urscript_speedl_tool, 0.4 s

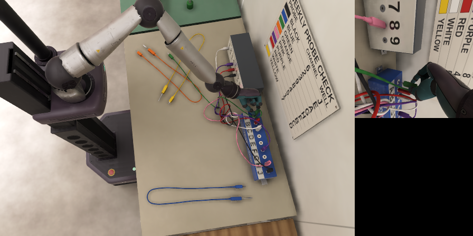R 272 1051 388, 42 63 -65, 84 -1 54, 0, tips 15 36 124, 16 58 126, 7 45 63, -10 43 56, -22 42 51. Base. Camera 1168, -5 94 33, 100 5 0

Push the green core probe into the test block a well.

speedl(in_tool([0.031, 0.003, 0.026, 0.00, 0.00, 0.00]), a=5)
rq_move(255)
set_thumb([0.000, 0.000, 0.000])
set_index([0.000, 0.000, 0.000])
set_middle([0.000, 0.000, 0.000])
set_ring([0.000, 0.000, 0.000])
set_little([0.000, 0.000, 0.000])
set_base([0.000, 0.000, 0.000])
